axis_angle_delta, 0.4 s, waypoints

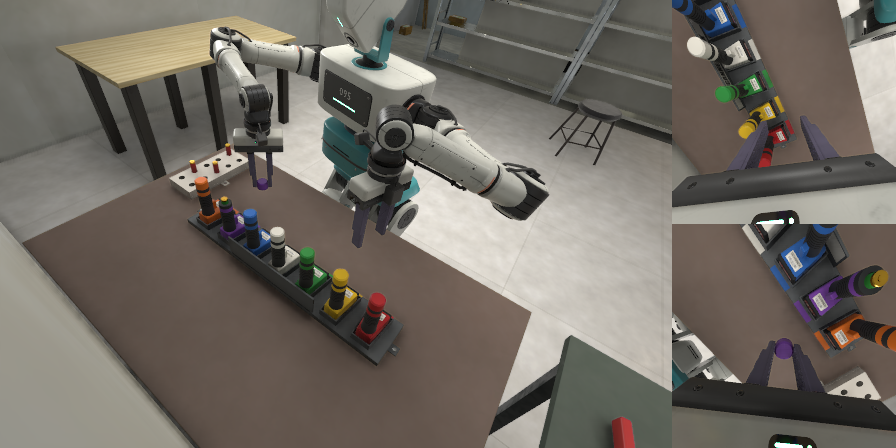R 406 -42 124, -1 0 -100, 86 -51 0, 33. L 364 362 224, 1 1 -100, -100 3 -1, 60. Base. Camera 779 674 747, -50 -51 -70, -77 63 9

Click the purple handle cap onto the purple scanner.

right position: 8.0 3.2 5.8; rotation: 0.01 -1.00 0.03 0.4; gripper: 0.0
left position: -0.4 -0.2 -0.3; rotation: -0.55 0.84 -0.01 0.6
